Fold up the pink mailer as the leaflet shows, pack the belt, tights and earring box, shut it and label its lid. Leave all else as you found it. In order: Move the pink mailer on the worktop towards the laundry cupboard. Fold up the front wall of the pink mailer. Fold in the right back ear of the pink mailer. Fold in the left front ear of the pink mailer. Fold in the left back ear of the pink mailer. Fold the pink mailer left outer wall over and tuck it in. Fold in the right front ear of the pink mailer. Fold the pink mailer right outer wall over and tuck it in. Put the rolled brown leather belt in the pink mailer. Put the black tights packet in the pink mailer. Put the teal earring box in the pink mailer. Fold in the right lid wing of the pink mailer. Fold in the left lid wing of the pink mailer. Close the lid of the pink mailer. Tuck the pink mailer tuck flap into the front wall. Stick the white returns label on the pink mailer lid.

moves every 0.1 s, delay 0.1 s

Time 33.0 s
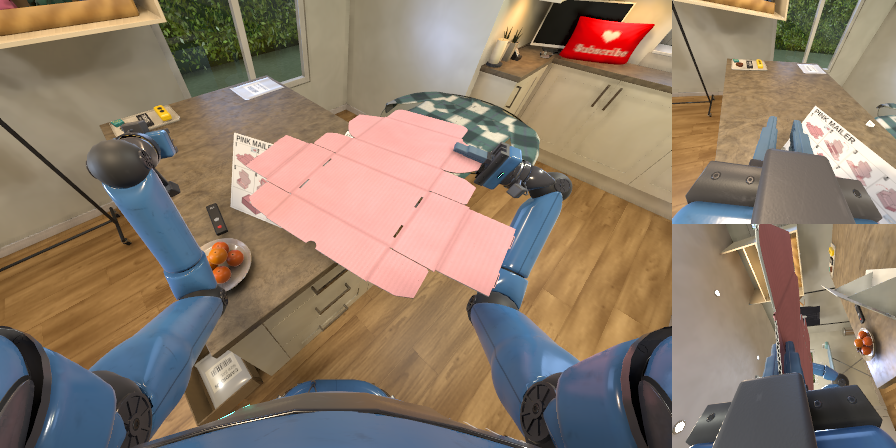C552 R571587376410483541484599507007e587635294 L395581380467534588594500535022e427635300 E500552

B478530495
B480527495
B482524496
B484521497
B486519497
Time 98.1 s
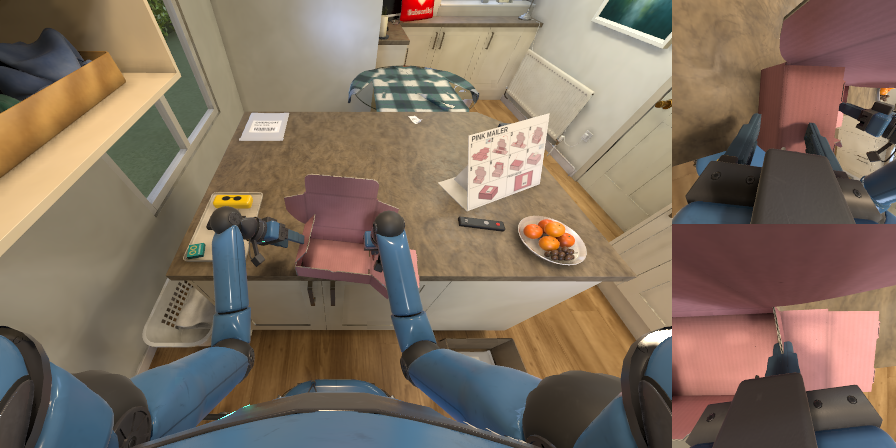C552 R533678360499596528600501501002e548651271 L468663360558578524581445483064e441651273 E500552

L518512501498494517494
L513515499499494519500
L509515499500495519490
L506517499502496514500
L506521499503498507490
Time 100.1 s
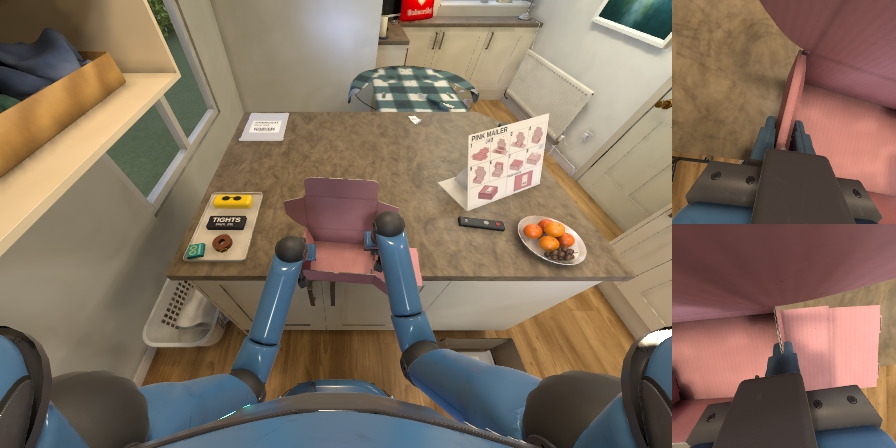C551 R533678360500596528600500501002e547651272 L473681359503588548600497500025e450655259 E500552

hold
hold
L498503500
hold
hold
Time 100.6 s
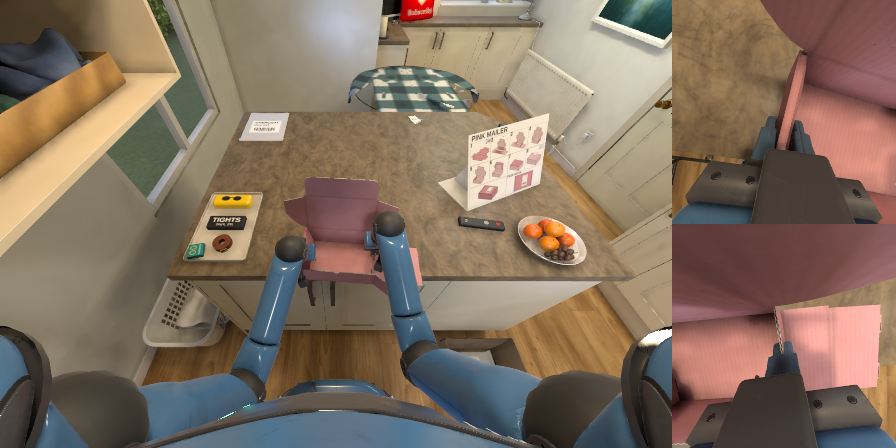C551 R533678360500596528600500500002e548651272 L473681359503588548600497500025e450655259 E500552

L498504500499499504510
L498507500499499504504
L498510500
L498510501
hold
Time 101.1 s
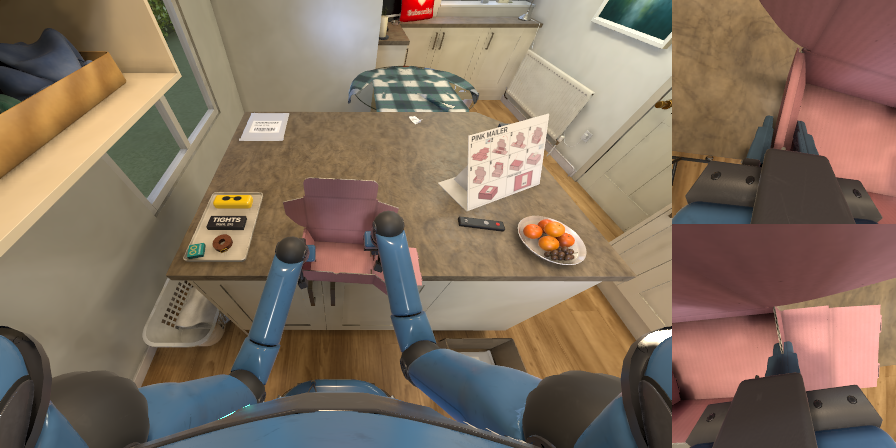C551 R533678360500596528600500501002e548651272 L473684359501588547600499500034e450655258 E500552

L499502500
hold
L499501500499499501490
L499501500499499501490
L499502500499500502490
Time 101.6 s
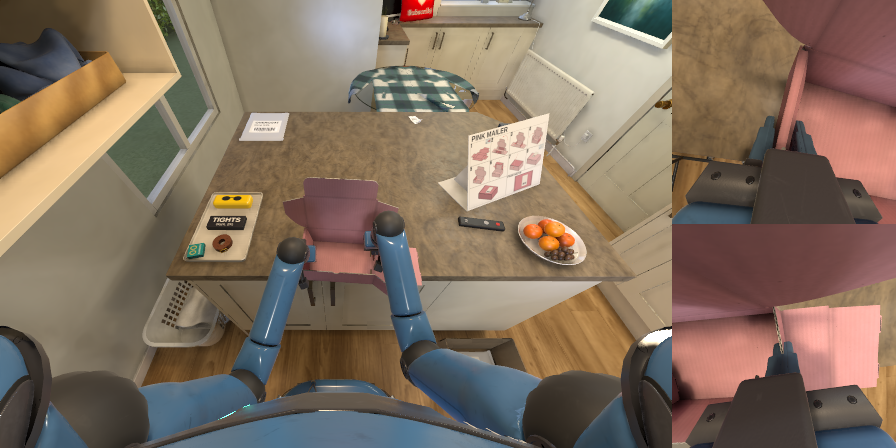C551 R533678360500596528600500501002e548651272 L473683359502588548600498500027e450655258 E500552

L499502500499500502490
L499501501499499503490
L500499501499499503490
L500498501499499503490
L500499501499499503490
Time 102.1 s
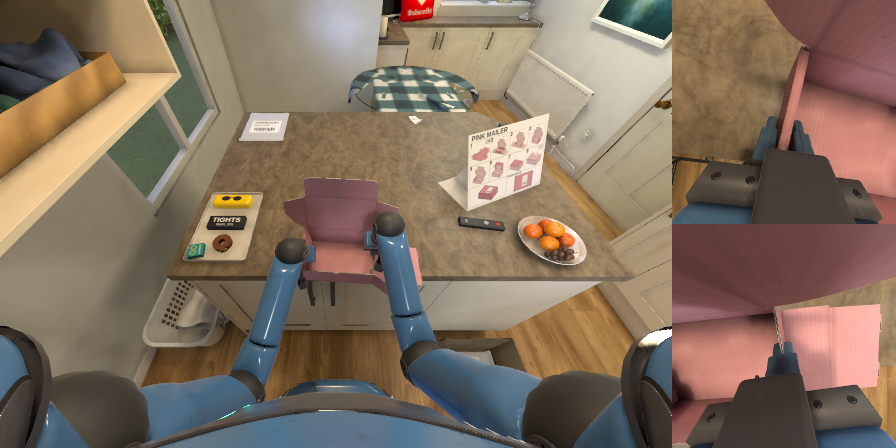C551 R533678360499596528600501501002e548651272 L473683359502588548600498500023e450655258 E500552

L500500501499499503490
L500500501499499503490
hold
L500500501499499503510
hold
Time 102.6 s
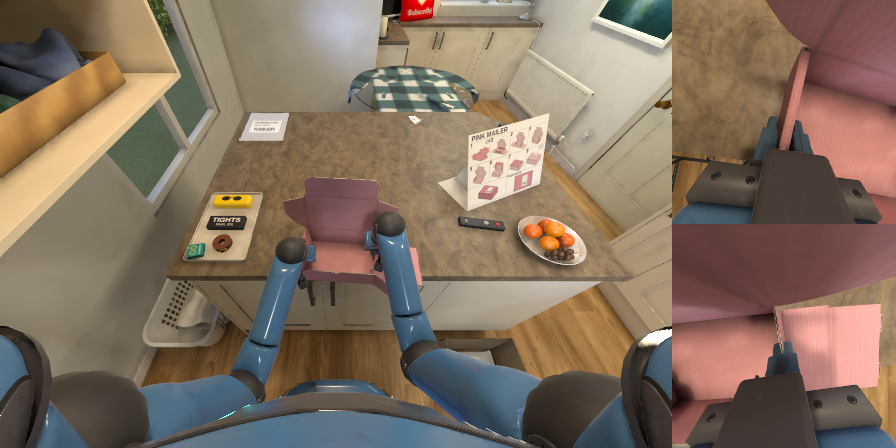C551 R533678360499596527600501501002e548651272 L473683359502588548600498500021e450655258 E500552

hold
hold
hold
hold
L500502502495501501497
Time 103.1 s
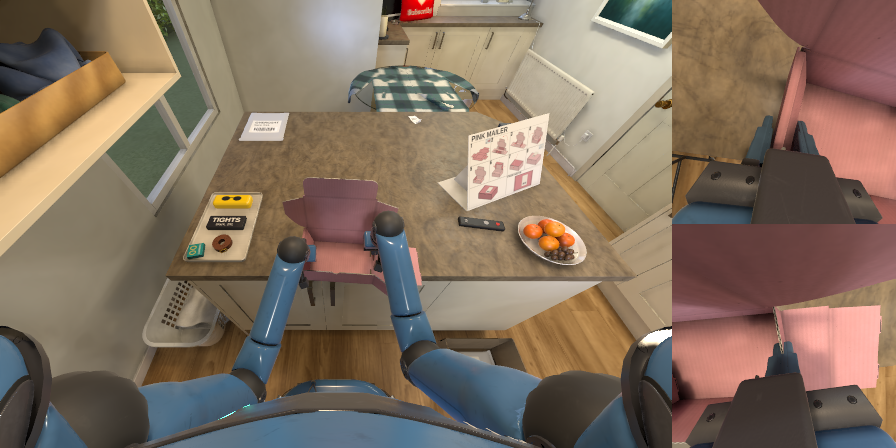C552 R533678360500596527600500501002e547651271 L473683359500588547600500500032e450655258 E500552

L501506505488505502500
L501509507483506504508
L500511505482503505500
L501509502486501504490
L501505500492500503490
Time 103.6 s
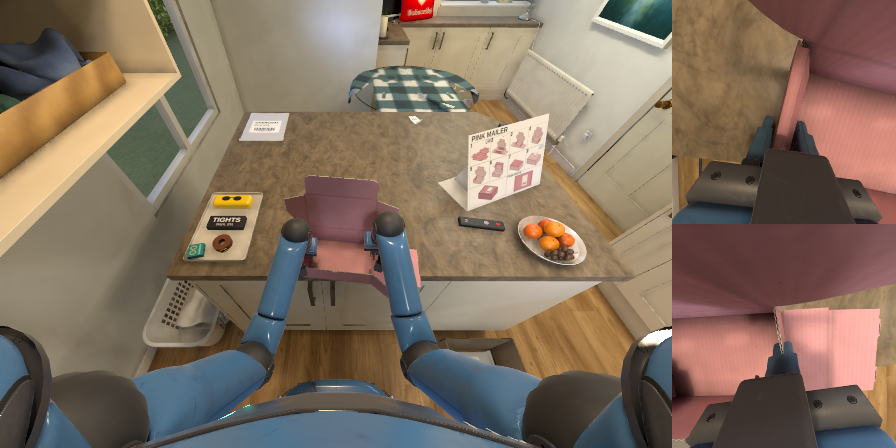C552 R533678360500596528600500500002e548651271 L473686361498597523600504493033e453651273 E500552

L501503500497500502490
hold
hold
L501502500499499502490
L501502500499499502490
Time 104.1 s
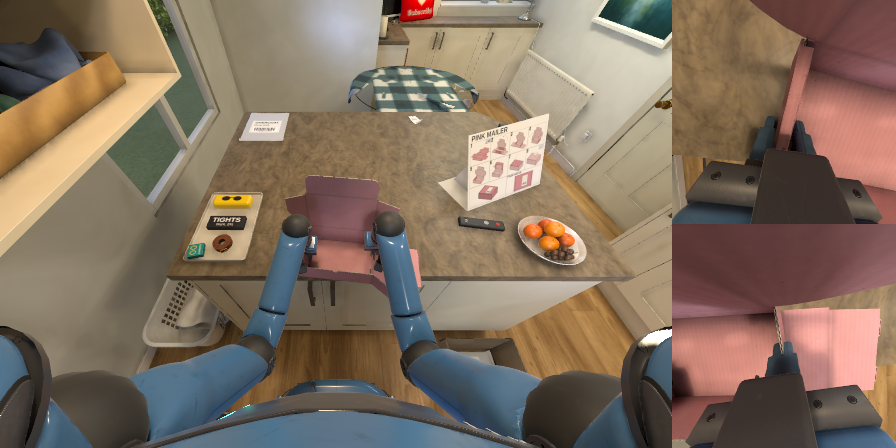C551 R533678360500596528600500500002e548651272 L473686361499598522600503493027e454650274 E500552

L500502500499499500490
L500501501499499498490
L501500501499499498490
L501499501500499497490
L500498501500499498490
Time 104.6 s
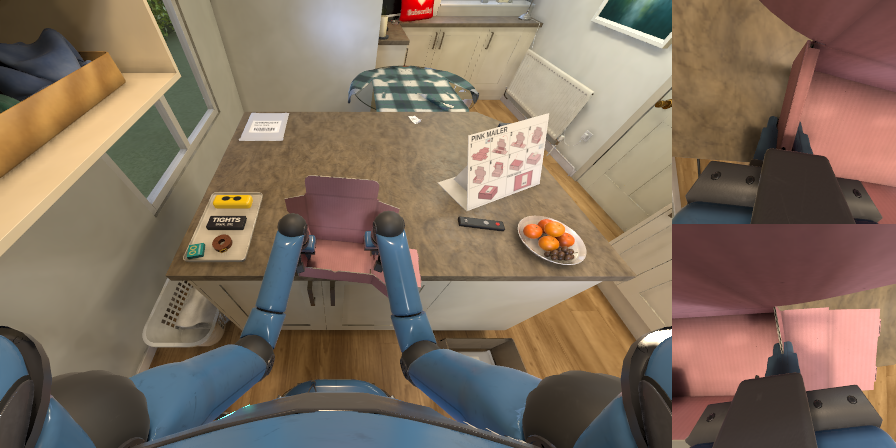C552 R533678360500596528600500500002e547651271 L472686361503598520600498493021e453651274 E500552

L500498501500500501490
L501499501500500503491
L502500501500499503492
L502500501500499502492
L502500501500499501492
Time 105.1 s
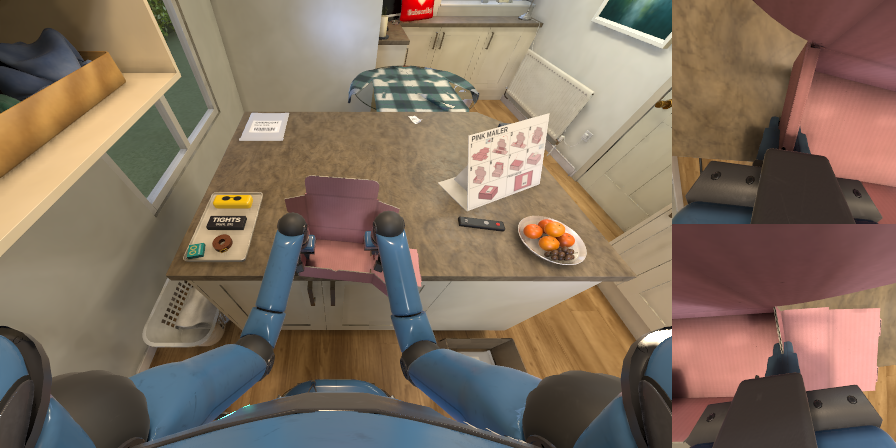C552 R533678360500596528600500500002e548651271 L472686361502598520600500492016e453650274 E500552

hold
hold
hold
L502500501500498501515
hold
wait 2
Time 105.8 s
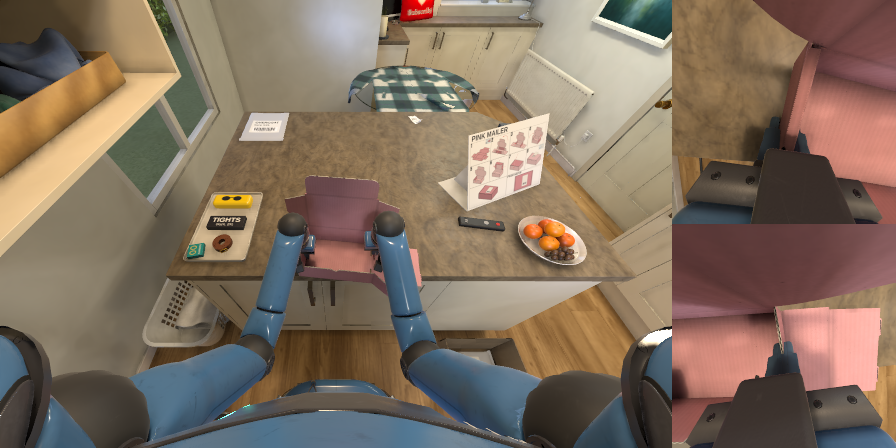C552 R533678360500596528600500501002e548651271 L472686361502598521600500493025e453650275 E500552

hold
L500500500500500500500
L499500502503501501500
L499500507508502504500
L499500510511503506500
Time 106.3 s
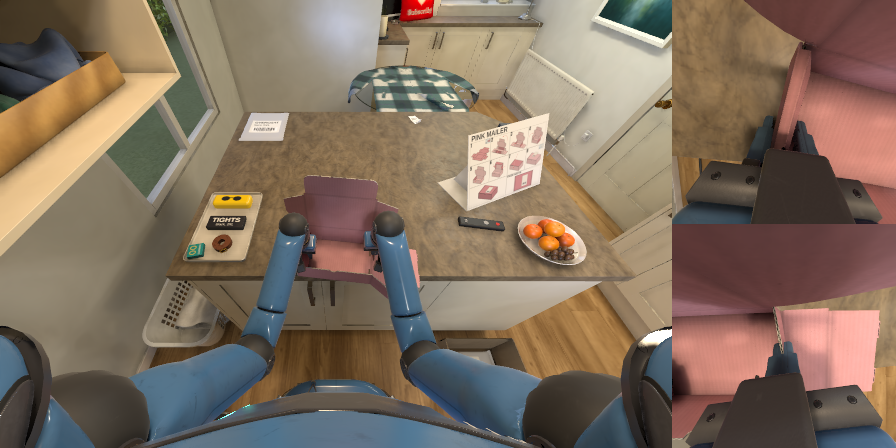C552 R533678360500596528600500501002e547651271 L472686362500597524600502492031e453651273 E500552

L499500511512503506500
L500500509509503505500
L501500505
L501501503502500501490
L501501502501499500490
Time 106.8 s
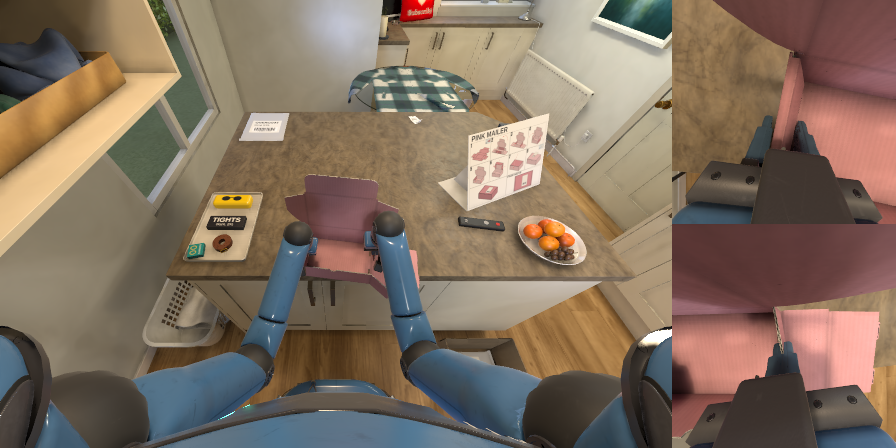C551 R533678360500596528600500501002e548651272 L472686366495593537599510488033e453652270 E500552

L501501501500499501490
L501501501500500501500
L502501500500500501490
L502502500500499499490
L502502500499499498490
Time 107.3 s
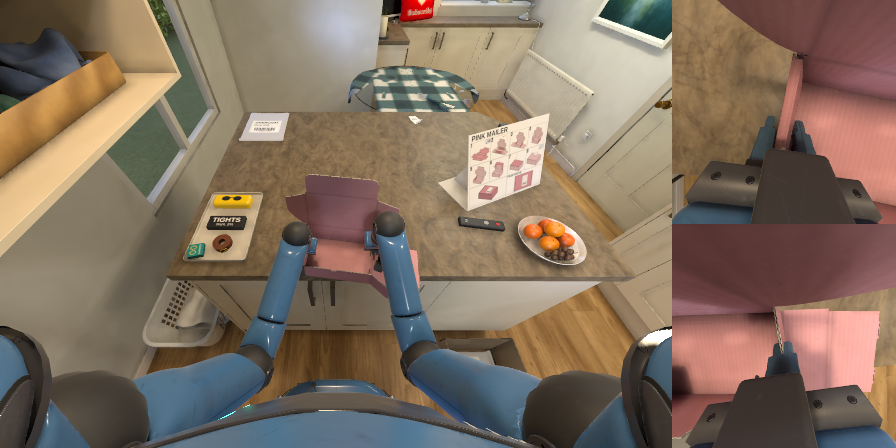C551 R533678360500596528600500500002e548651271 L472685366497592538599508488026e453652269 E500552

L502502501499499497500
L502501501500499497500
L502502501500499498490
L502502500499499498490
L502502500499499498492
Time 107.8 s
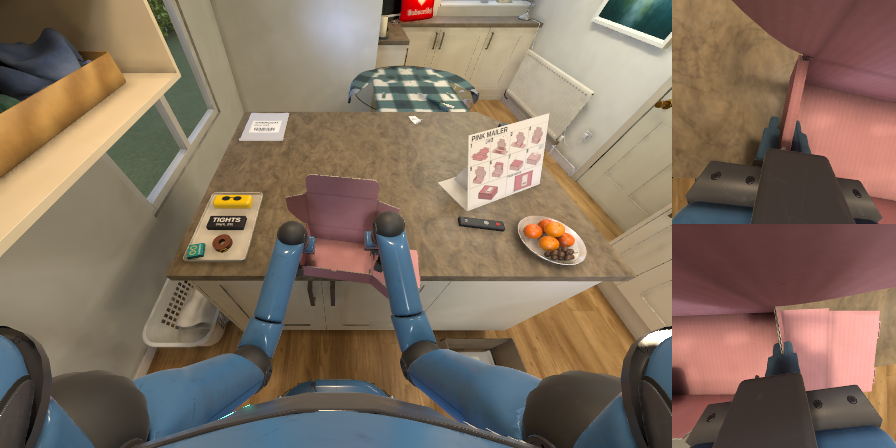C551 R533678360500596528600500500002e548651271 L472685366503593538599501488015e452652269 E500552

L502502501500499499493
L502502501500499500493
L502502501500499500493
L502502501500499500493
hold
L502502503503500500506
L502504507509501499500
L502507509511501499500
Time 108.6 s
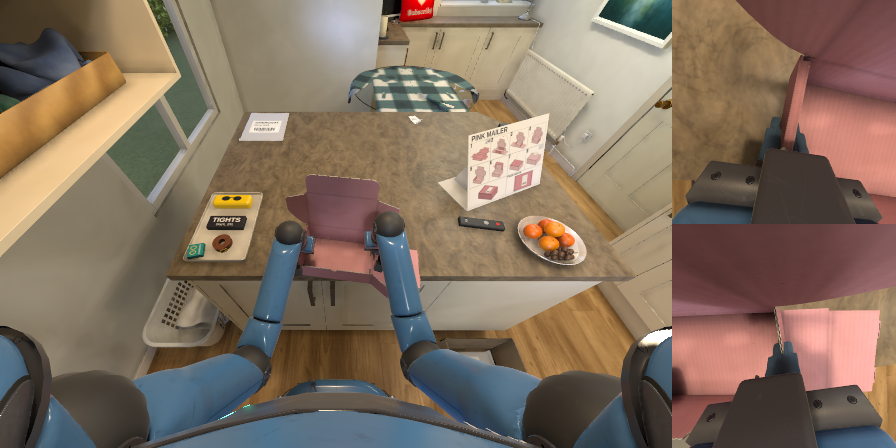C551 R533678360500596528600500500002e548651272 L472685367505592539599500487014e451653268 E500552

L502512506506500499506
L501516504
L501519503
L501520503
hold
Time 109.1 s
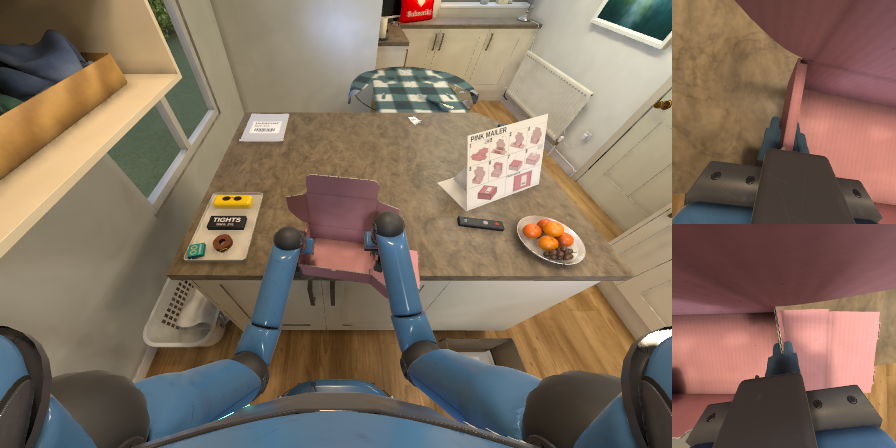C551 R533678361501596528600500500002e547652273 L472686369507589546599500486014e450653268 E500552

hold
hold
L499519503501499503510
L496518504502499507506
L495518504502499508500
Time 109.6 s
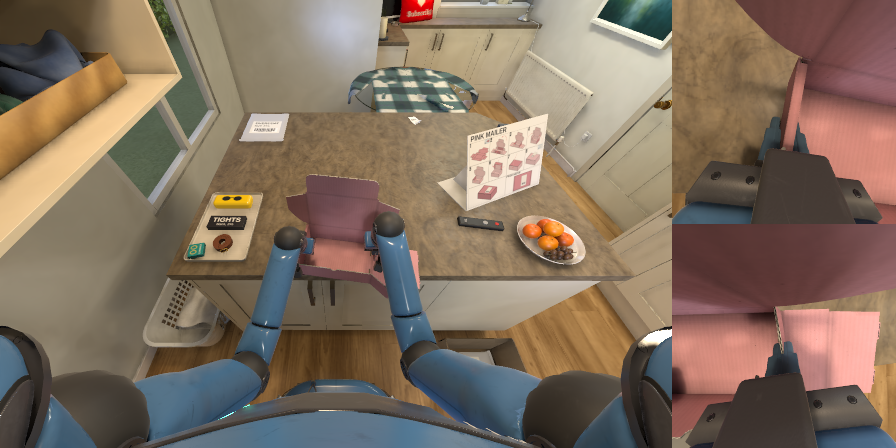C551 R533678361500596528600500500002e547652273 L472686369506589546599501486014e450653268 E500552

hold
L497517504502498503500
hold
hold
hold
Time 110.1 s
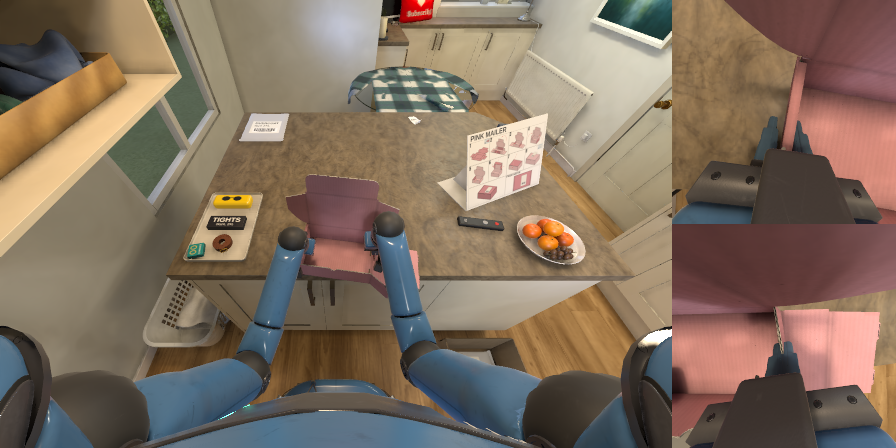C551 R533678361500596528600500500002e547652273 L471686369499589546599508485020e451653268 E500552

hold
L502508503501498496500
L505500503501498492480
L504499503502499493500
L501501502
hold
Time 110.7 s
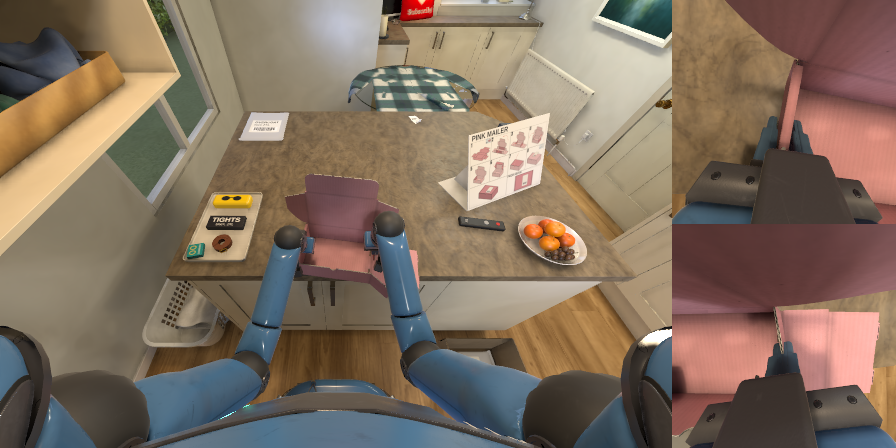C552 R533678360500596528600500501002e548651271 L472685368506589546599500486021e451653266 E500552

hold
hold
R497502500
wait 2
R497502498499495500500 L502501492501496500500
R496502497499491500500 L501501482501492500500
R495502496499488500500 L500501477501490500500
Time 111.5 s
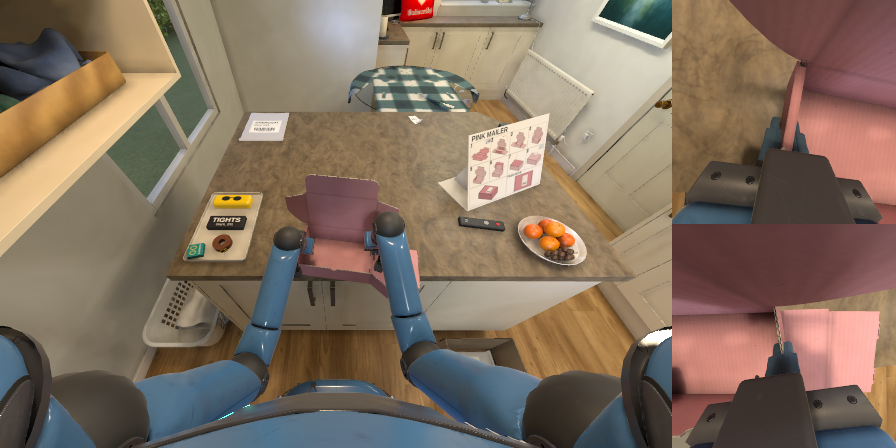C552 R533678360500596528600500502002e548652271 L472685367505589546599500488014e451653265 E500552

R495502495498488500500 L500502478501491500500
R495502496 L501504486501494500500
R496502498498495500524 L502507496
L502510500
L502512501
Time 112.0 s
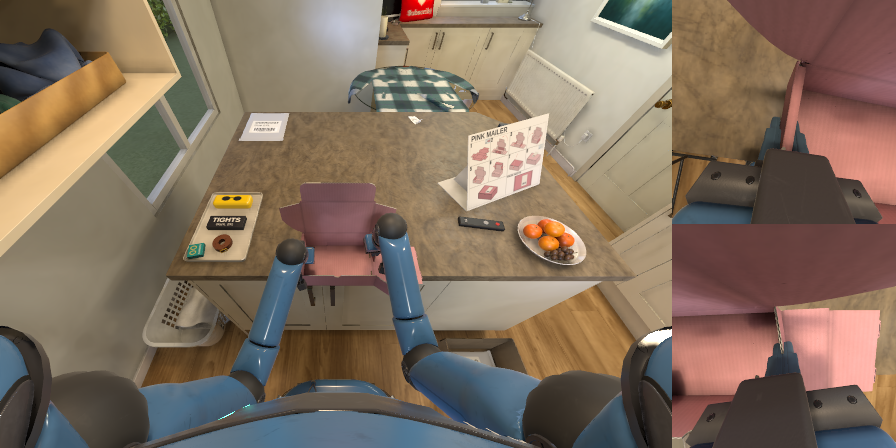C551 R533678359497596528599500514003e548652270 L471685359500588547600500500013e449655258 E500552

hold
R496501500498498500527
R498493503497503500500 L501512501500499500500
R500485505496508500500
R500483505495510500500
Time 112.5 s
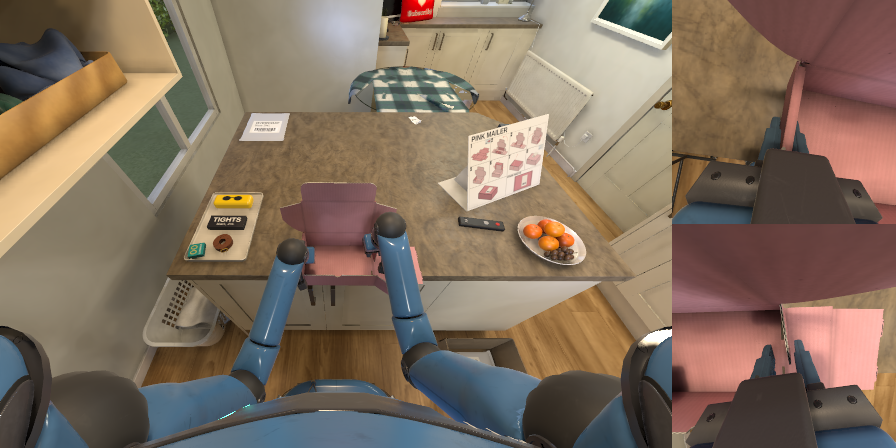C551 R532675359497597525599500511030e547651274 L472685359500588547600500500013e450655259 E500552

R500482504496510500535
R503481495501506501500
R507482485506501501500
R508490478507497500500
R506497474505493498500
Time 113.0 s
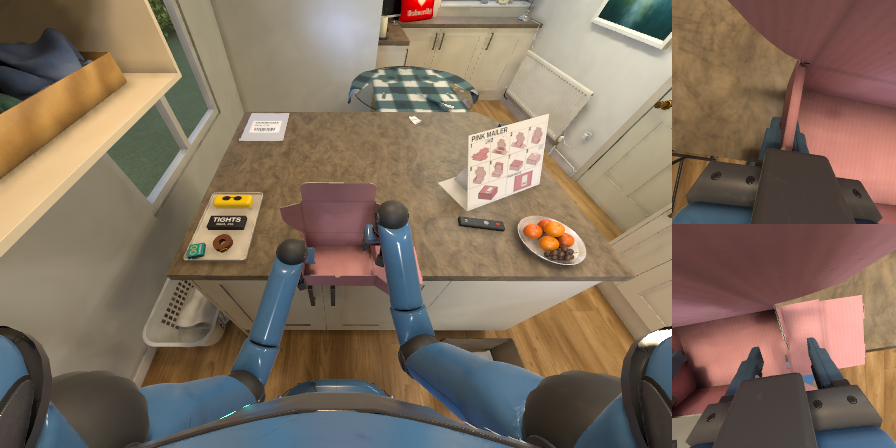C551 R533665355499596528600501501065e548652271 L471685359500588547600500500013e450655258 E500552

R504503473502482494500
R502507473500472491500
R502509473499467489500
R502508473499467489500
R502508472499467489500
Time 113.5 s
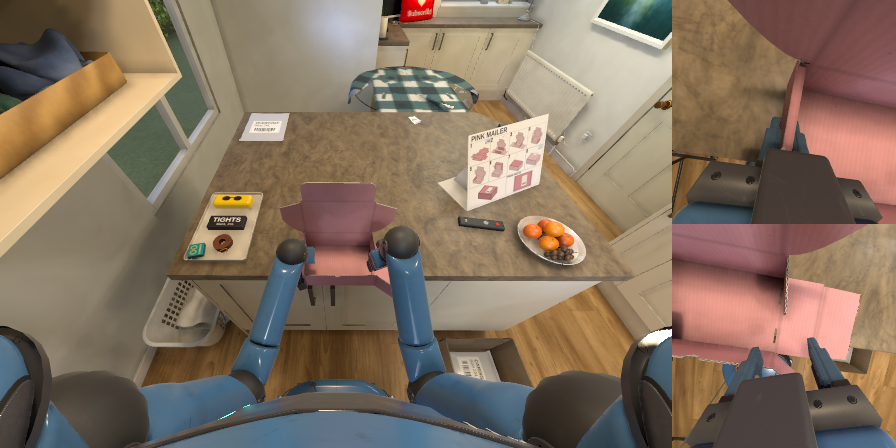C551 R535667339499595531589487543065e551655255 L471685359500588547600500500013e450655259 E500552

R503508472499467489500
R502508473498467489500
R502508474497467489500
R502509474497466490500
R502511474497467491500
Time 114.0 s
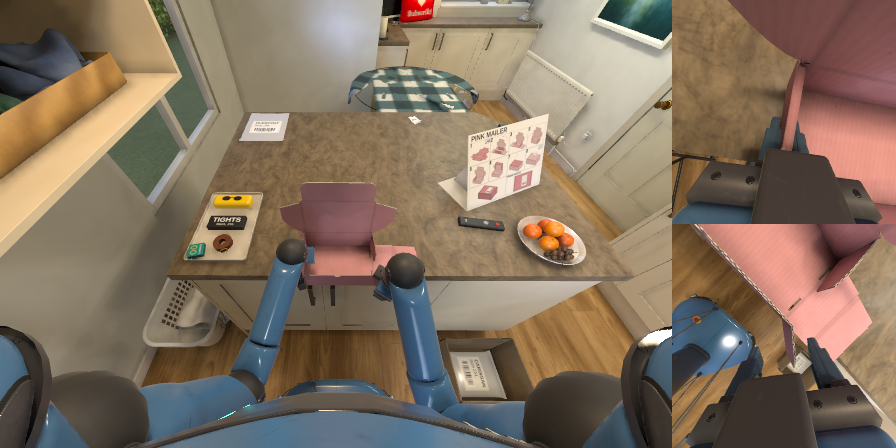C551 R536671323500596528542474587065e555656239 L471685359500588547600500500013e450655259 E500552

R502516478498471492500
R502522484499477494500
R501528493500487497500
R500528499500496499500
R500518501
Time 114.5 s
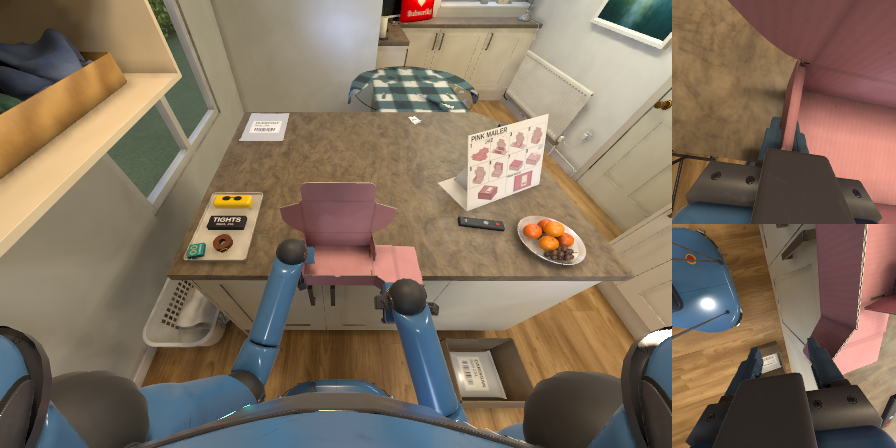C551 R536682313500596526500474596065e559654227 L471685359500588547600500500013e450655259 E500552

R501506502
hold
hold
R500501502
hold
R506505506
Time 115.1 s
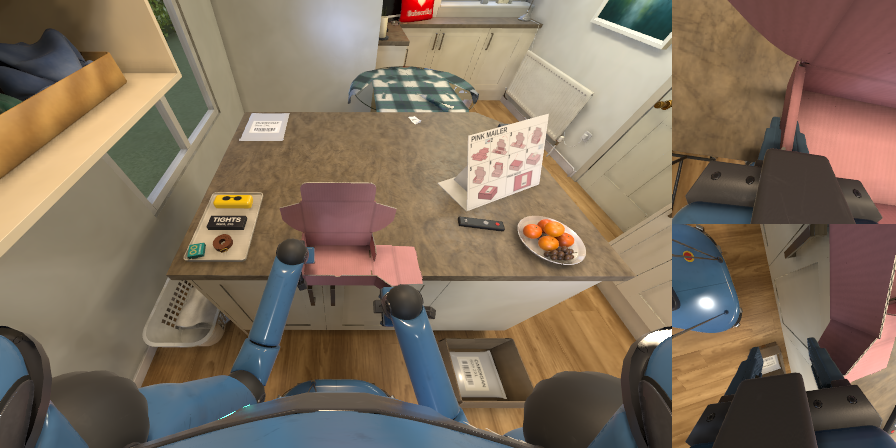C551 R536685313500597526501474597065e559654226 L471685359500588547600500500013e450655258 E500552

R517512513
R522513522
R519508530
R511503535
R501500536499500500500
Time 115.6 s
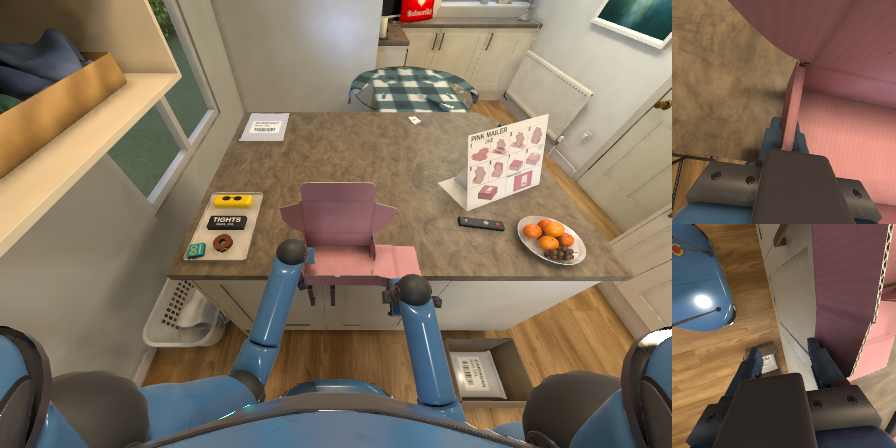C551 R544689325500597526501474597064e555656234 L471685359500588547600500500013e450655258 E500552

R491498533497500500500
R482495528495500499500
R474492520493500499500
R469490513493501500500
R467489505494500501492
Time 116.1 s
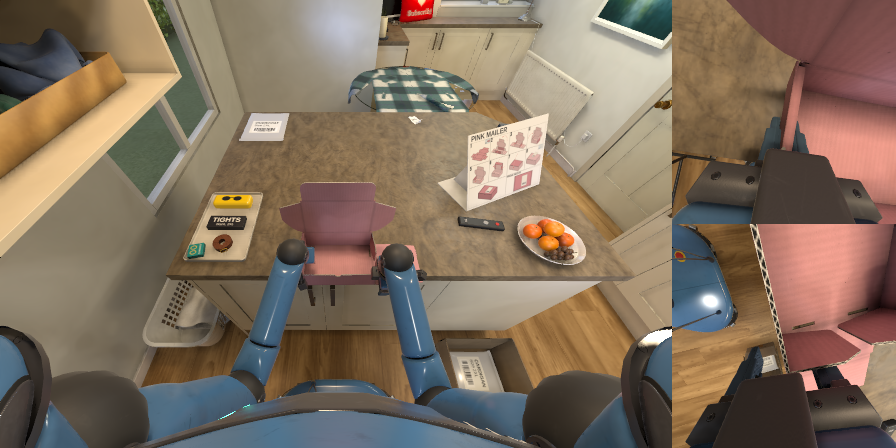C551 R534686337501599516501484599064e551655255 L471685359499588547600500501013e450655258 E500552

R467490498495500501500
R471493497497500501471
R477496500
R486498503500499501460
R495499503500500501467
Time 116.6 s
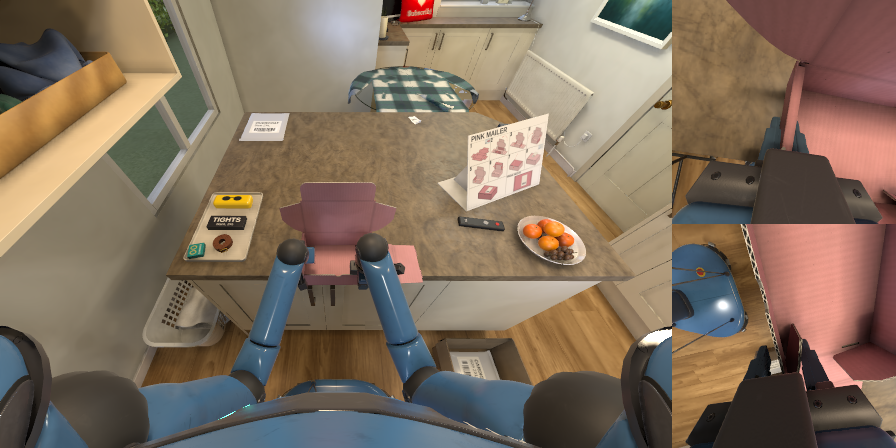C551 R520682336500599512501488599035e547654260 L471685359499588547600500501013e450655258 E500552

hold
R500501501
hold
R500501502500499500493
R500501502500499500531
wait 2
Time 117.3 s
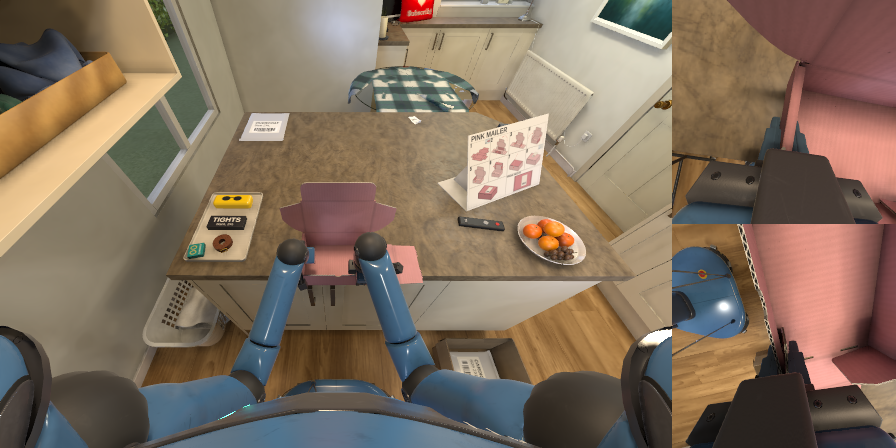C551 R520682336499599512501488599015e547654261 L471685359500588547600500500013e450655258 E500552

hold
hold
hold
R500495505502500501504
R501485510505500502500
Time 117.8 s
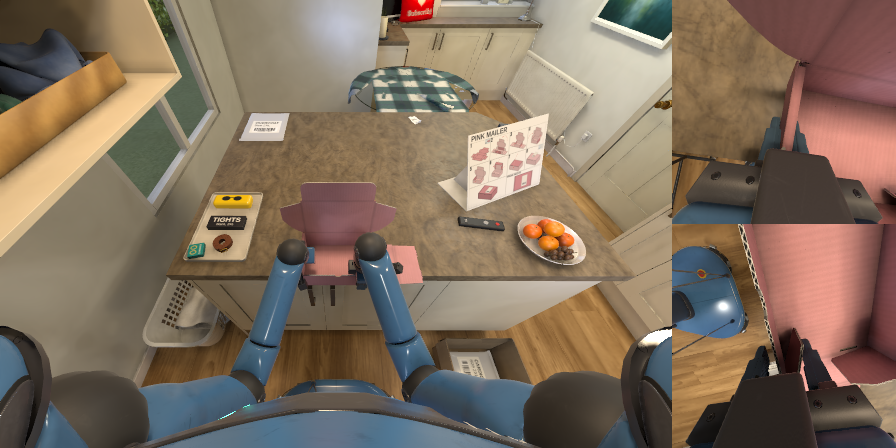C551 R520681337498599513501487599050e547654261 L472685359500588547600500500013e450655258 E500552

R501474511508500503500
R500466506511500504500
R507471500510506506460
R521486496504516509460
R532497494499523512460
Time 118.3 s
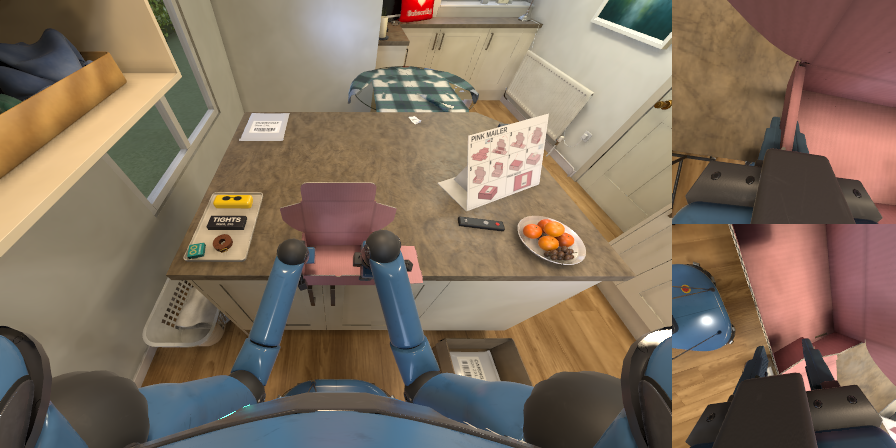C551 R524667338491595529514472595050e549655258 L472685359500588547600500500013e450655259 E500552

R535501494497526512500
R534504494500526512500
R533508495506526513460
R532513495510526513500
R529519496511527513500
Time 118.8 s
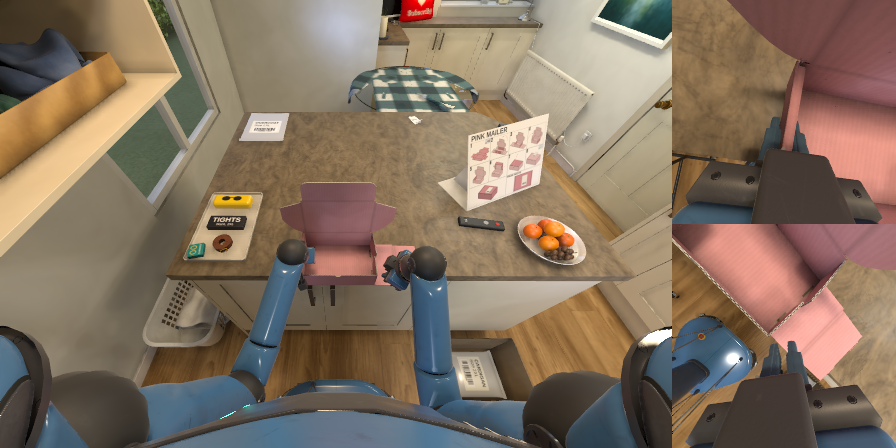C551 R540669334484591538559478578010e553656245 L472685359500588547600500500013e450655258 E500552

R527523497511527513500
R526526498511526513500
R525527498509527512500
R526527498504528511500
R526528498500530509500
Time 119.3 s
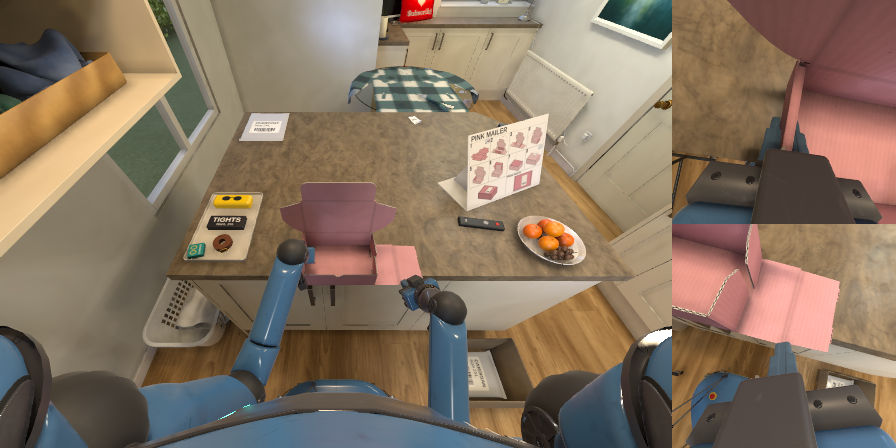C551 R557683331491578562595488529000e549652218 L472685359500588547600500500013e450655259 E500552

R526528498498532506500
R520522498498526503500
R510510500499512501500
hold
hold
